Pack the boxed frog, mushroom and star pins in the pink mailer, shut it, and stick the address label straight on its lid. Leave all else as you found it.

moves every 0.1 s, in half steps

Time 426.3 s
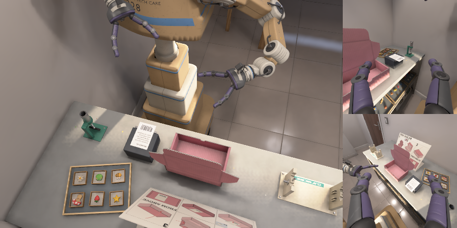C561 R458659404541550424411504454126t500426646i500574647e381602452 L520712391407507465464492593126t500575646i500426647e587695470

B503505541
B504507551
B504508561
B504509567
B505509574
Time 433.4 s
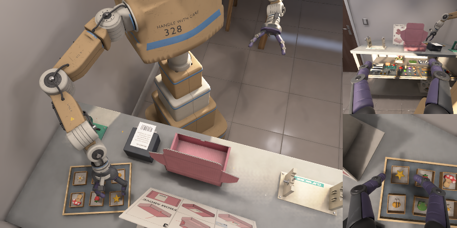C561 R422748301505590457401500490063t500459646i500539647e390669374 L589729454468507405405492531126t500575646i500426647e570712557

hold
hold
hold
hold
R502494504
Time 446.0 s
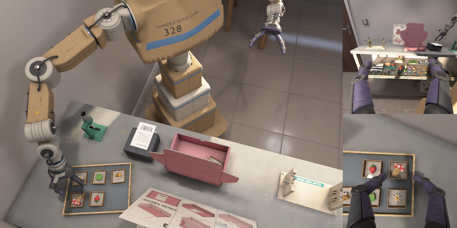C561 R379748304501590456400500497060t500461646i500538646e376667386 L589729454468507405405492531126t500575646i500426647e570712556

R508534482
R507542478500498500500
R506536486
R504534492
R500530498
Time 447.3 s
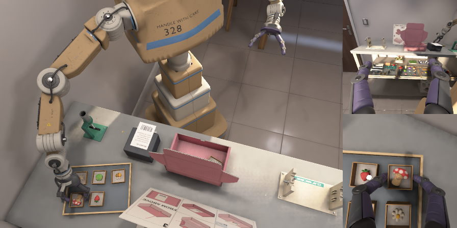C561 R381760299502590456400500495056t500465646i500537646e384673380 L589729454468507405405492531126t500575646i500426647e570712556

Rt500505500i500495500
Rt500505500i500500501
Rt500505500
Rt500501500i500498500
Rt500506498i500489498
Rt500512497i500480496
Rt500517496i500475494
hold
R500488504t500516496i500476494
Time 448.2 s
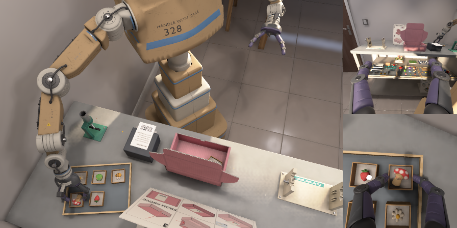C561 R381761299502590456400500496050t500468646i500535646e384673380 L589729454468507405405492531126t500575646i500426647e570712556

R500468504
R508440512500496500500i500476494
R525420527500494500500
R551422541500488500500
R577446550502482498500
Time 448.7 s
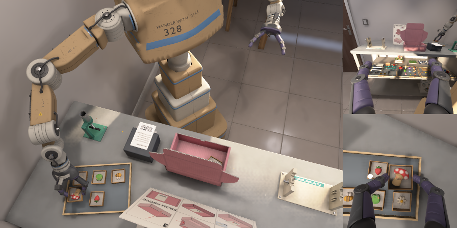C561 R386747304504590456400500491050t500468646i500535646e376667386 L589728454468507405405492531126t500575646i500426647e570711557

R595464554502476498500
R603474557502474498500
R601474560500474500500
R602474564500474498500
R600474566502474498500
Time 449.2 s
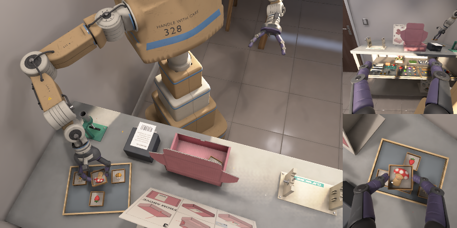C561 R411741318513590458404500471050t500468646i500535646e372665391 L589729454468507405405492531126t500575646i500426647e570712556

R598476566502474498500
R598478566500474498500
R598480568500474498500
R596484566502474498500
R598486566502474498500
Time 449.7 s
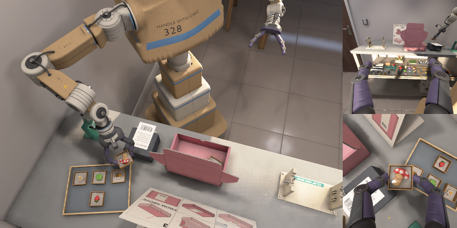C561 R435736334523590462413501450050t500468646i500535646e374664388 L589729454468507405405492531126t500575646i500426647e570712556

R602490564502474498500e537496459 Le500500500
R603494559502474498500
R605496547502474498500
R611498535502476498500
R612498517500478498500
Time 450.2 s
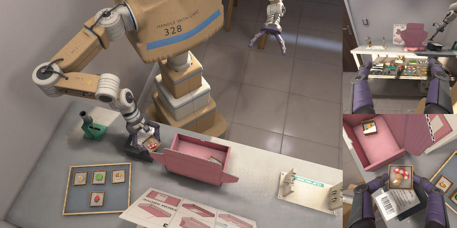C561 R462735347531590469426503432050t500468646i500535646e388665375 L589729454468507405405492531126t500575646i500426647e570712556

R614498501498480498500
R614498487498480498500
R611496473496482498500e597500464
R609498463496484498500e593496470
R603498453494486498500
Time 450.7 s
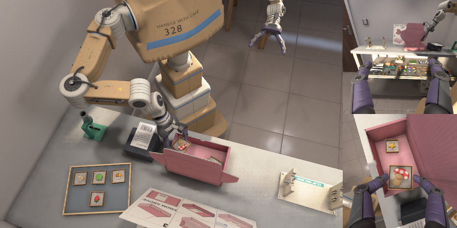C561 R492735343537589473438502421050t500468646i500535646e413665365 L589729454468507405405492531126t500575646i500426647e570712557

R583512458496488500500
R553528471496492500500
R526536485
hold
R496504498498500498500
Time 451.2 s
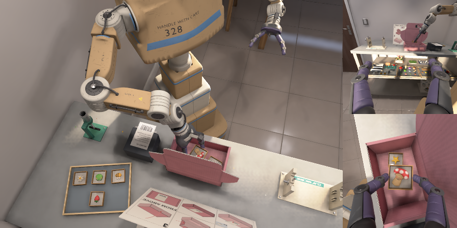C561 R505741337538589474444500417050t500468646i500535646e426668363 L589729454468507405405492531126t500575646i500426647e569712557

R496498500
hold
hold
hold
R494498500
hold
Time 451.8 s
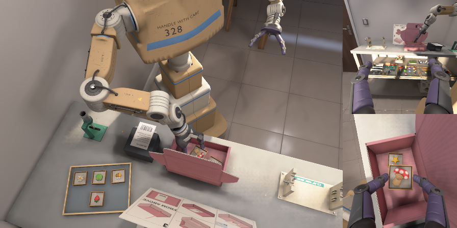C561 R505741337539588473444500417050t500468646i500535646e425668363 L589729454468507405405492531126t500575646i500426647e570712557

hold
hold
R498514502
R500534504
R500556504
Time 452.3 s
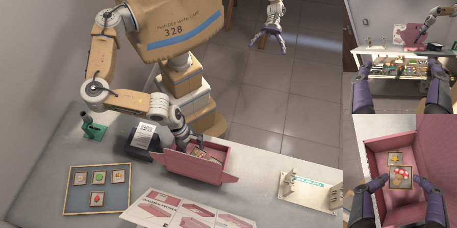C561 R505745337538588473444500417050t500468646i500535646e425670363 L589729454468507405405492531126t500575646i500426647e570712557

R500566502
R498564502
R498554502
R498538502
R496524500
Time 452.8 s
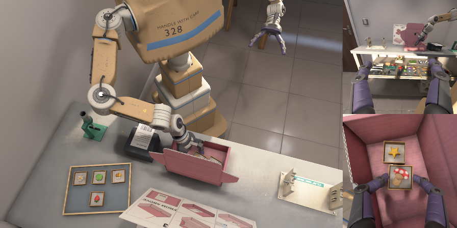C561 R505760337538588473444500417050t500468646i500535646e427679364 L589729454468507405405492531126t500575646i500426647e570712557

R496510502
hold
hold
R498496500t500512497i500482496
R498490500t500504499i500494499
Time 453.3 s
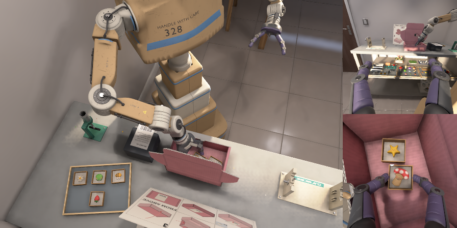C561 R505761337538588473444500417050t500468646i500535646e427680364 L589729454468507405405492531126t500575646i500426647e570712557

R498474500t500499500i500501500
R498454502t500497500i500503500
R498426502t500496500i500504500
R494406504
R470410519502506500500t500497500i500501500
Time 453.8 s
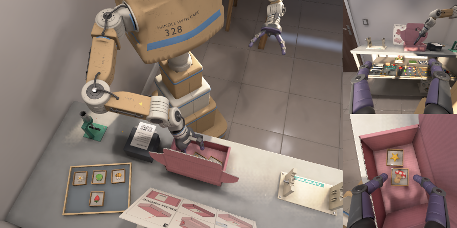C561 R504746337539588473443500418059t500464646i500539646e425672363 L589729454468507405405492531126t500575646i500426647e570712557

R443430533506514502500t500497500
R419456544508520504500
R403474544508522506500
R395488535508524506500
R391492523508526506500
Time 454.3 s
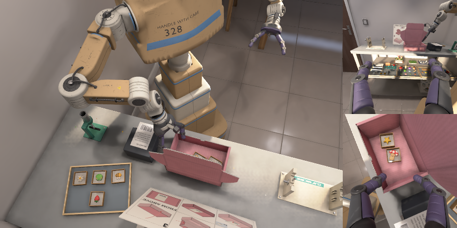C561 R482737346531591471429502429061t500461646i500539646e410666365 L589729454468507405405492531126t500575646i500426647e570712557

R388494509508528506500
R388494495508528508500e433480530
R389496481508528508500e437476532
R395498471506528506500e441484533
R393500465506530506500
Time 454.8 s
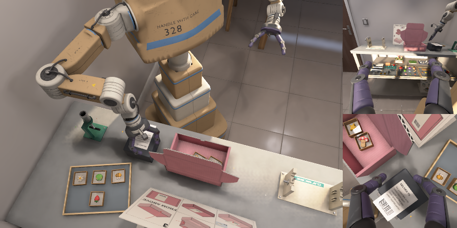C561 R454737342520594470414502449061t500461646i500539646e391662374 L589729454468507405405492531126t500575646i500426647e570712556

R395500463506530504500
R397500463506530504500
R395502463506530504500
R397502465504530504500
R395504465504530504500
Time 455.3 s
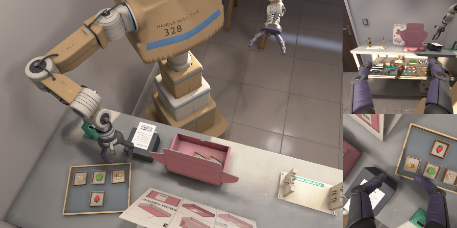C561 R427738332509596472404502473061t500461646i500539646e380663382 L589729454468507405405492531126t500575646i500426647e570712556

R395504467506530504500
R395506469506530504500
R395512471504530504500
R407520476504526502500
R436538482502518502500
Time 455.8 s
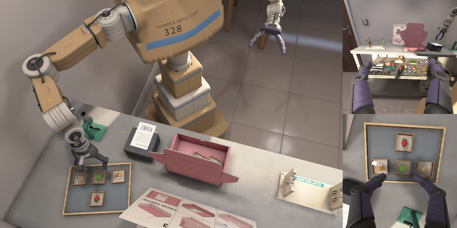C561 R401742324502597476400501498061t500461646i500539646e376664386 L589729454468507405405492531126t500575646i500426647e570712556

R472548489
R496534496
R502512500
hold
hold
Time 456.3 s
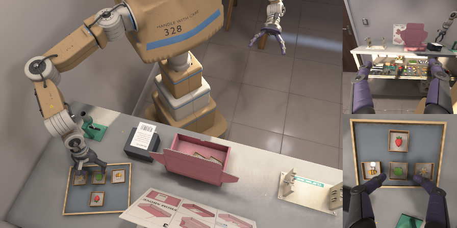C561 R399748323500597476400500499061t500461646i500539646e377665385 L589729454468507405405492531126t500575646i500426647e570712556

hold
R500496502
R502496502
R502494504
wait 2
R500498502
hold
R502508500t500499500i500501500
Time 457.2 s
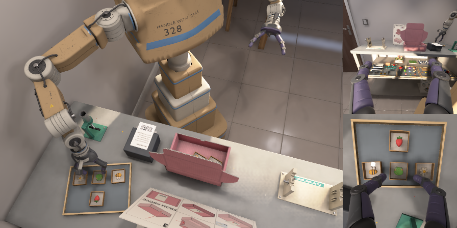C561 R400748323500597476400500499061t500461646i500539646e377665385 L589729454468507405405492531126t500575646i500426647e570712556

R504526498
R506540496500502500500
R504540498
R502536498
R500530500
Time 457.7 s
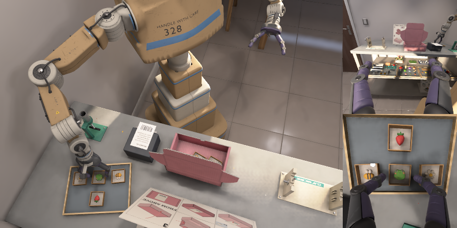C561 R401757322500597476400500500063t500460646i500540646e379668383 L589729454468507405405492531126t500575646i500426647e570712556

R500522500
hold
R500500502
hold
hold
Rt500505500i500495500
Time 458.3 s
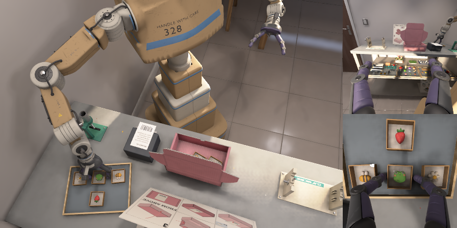C561 R401761322500597476400500500063t500460646i500540646e380669383 L589729454468507405405492531126t500575646i500426647e570712557

hold
Rt500505500
Rt500505500i500495500
Rt500500501
Rt500505499i500492499
Rt500511498i500484497
Rt500517496i500477495
R500486502
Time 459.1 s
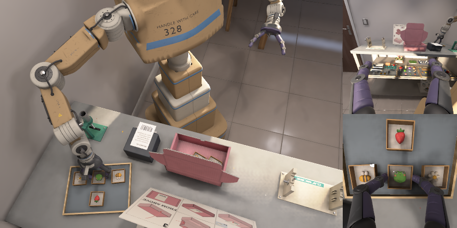C561 R400760321500597476400500500050t500466646i500533646e380669383 L589729454468507405405492531126t500575646i500426647e570712556

R500466502t500517496i500476494
R508442506500498500500
R520420516500492500500
R545418523500484500500
R573434528500476498500e504478496 Le498500500
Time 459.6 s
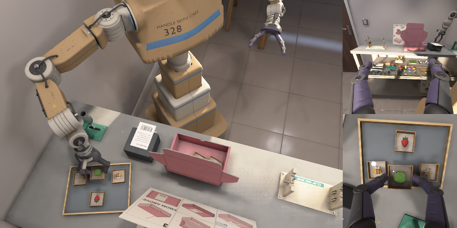C561 R405746324502597475400500495049t500467646i500533646e377665385 L589729454468507405405492531126t500575646i500426647e570712557

R595452532500470498500
R603458535500466498500
R601464540502466498500
R599468544502466498500
R599476548502466500500e535486471
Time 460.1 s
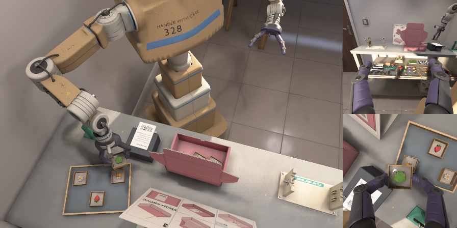C561 R430736333510597477406502467049t500467646i500533646e382662380 L589729454468507405405492531126t500575646i500426647e570712556

R599484552502466500500e543476467 Le500500500
R601492556504468500500e553464465
R599494554504468502500e559466463
R601496550504468502500e573474460
R605498541504468502500
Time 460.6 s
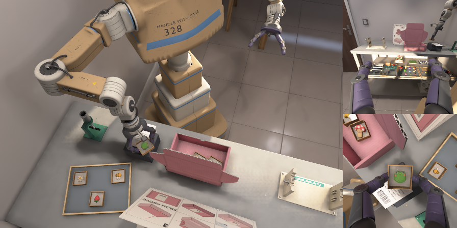C561 R456735346514597482419501442049t500467646i500533646e396655371 L589729454468507405405492531126t500575646i500426647e570712556

R607500525502468500500
R610498509500468500500
R606498487500470500500
R601498466498470500500
R579512460496476498500
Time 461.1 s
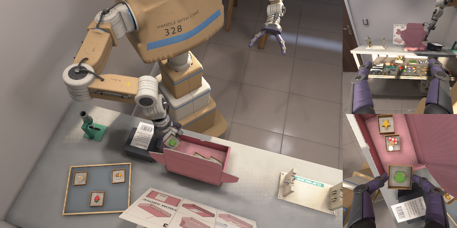C561 R483735346517598487437501422049t500467646i500533646e421653364 L589729454468507405405492531126t500575646i500426647e570712557

R549532469496484498500
R518536486498492498500
R502520494
hold
R496498500
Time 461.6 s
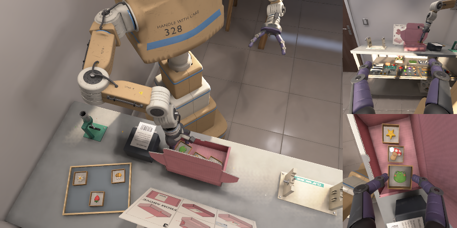C561 R490741342519597488444500417049t500467646i500533646e428657363 L589729454468507405405492531126t500575646i500426647e569712557

hold
hold
hold
R496498500
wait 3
R498514502
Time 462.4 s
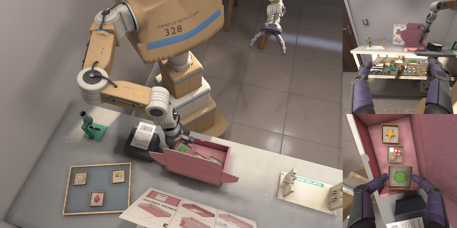C561 R490741341519597487444500417049t500467646i500533646e427657363 L589729454468507405405492531126t500575646i500426647e570712557

R500534502
R500556502
R498566502
R498566502
R498554502
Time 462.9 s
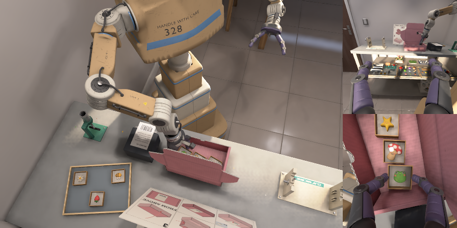C561 R490756341518597487444500417049t500467646i500533646e429665363 L589729454468507405405492531126t500575646i500426647e570712557

R498538502
R498524502
hold
hold
hold
hold
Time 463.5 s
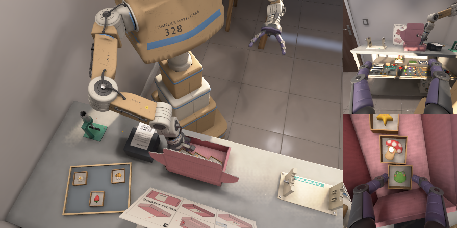C561 R490761341519597487444500417049t500467646i500533646e430668363 L589729454468507405405492531126t500575646i500426647e570712557

Rt500513497i500482496 L498498500500500498500t500495500i500506500
R498492502t500504499i500494499 L498496494498504494500t500488500i500512500
R498478502t500499500i500501500 L499494476489514476500t500488500i500512500
R498462500t500497500i500503500 L501494454481524456500t500490500i500511500
R498438500t500496500i500504500 L502492436474532439500t500493500i500511500
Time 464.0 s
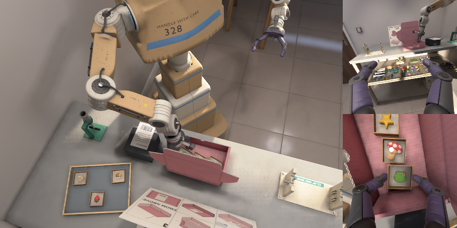C561 R490756341519597487444500417055t500464646i500536646e429666363 L589728447459506409410515542103t500560646i500441647e577712553

R496416502e492446500 L502490422470540427500t500495500i500511500
R490408514t500497500 L500488420468544421500t500495500i500511500
R483410528 L500486422468544419500t500494500i500511500
R469426549t500499500 L500484428468542419500t500493500i500511500
R462440563 L502482432466542417500t500492500i500511500
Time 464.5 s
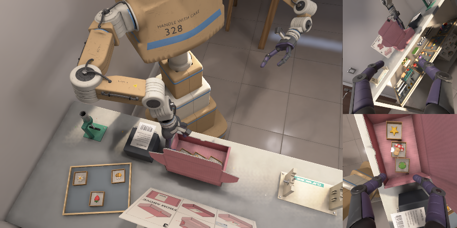C561 R486735348519597487444500417060t500461646i500538646e423654363 L590726427435520426463576553077t500551646i500457647e606704531

R462454563e466466511 L504482434466544415500t500492500i500512500
R469466551e478464511 L506482436466544417500t500492500i500512500
R481480530e488478506 L508482438466544419500t500492500i500512500
Re500490502 L510480438466546419500t500492500i500511500
L511480440466546419500t500489500i500506500e526436405
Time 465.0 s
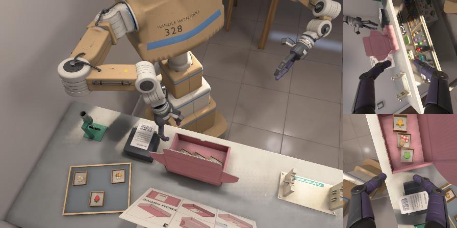C561 R481730357519597487444500417060t500461646i500538646e417647365 L592724412434548443541587526048t500538646i500474647e619692505

L513476440466546419500t500488500i500505500e520428413
L514476438468548419500t500488500e512420414
L516476438470548419500t500496499i500508498e500428418
L520476437470548419500t500489496i500519493e496424424
L522474437470550421500t500497500i500499500
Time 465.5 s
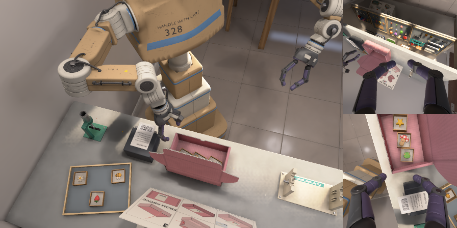C561 R481730356519597487444500417060t500461646i500538646e417647366 L598719395455574450589538477019t500523644i500487644e622673485

L524472437472550421500
L524472437474550423500
R498498502 L521476445478542433500
L515482460483534448500
L507488478489520468500
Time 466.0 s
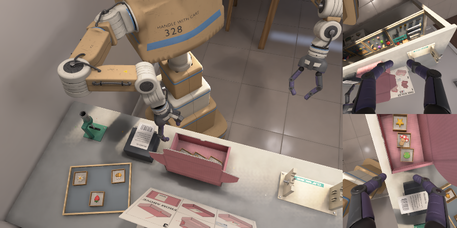C561 R481730356519597487444500417060t500461646i500538646e417647366 L605715382481583447578480441030t500524646i500477647e617662473

hold
hold
hold
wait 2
R500496504 L496496504
hold
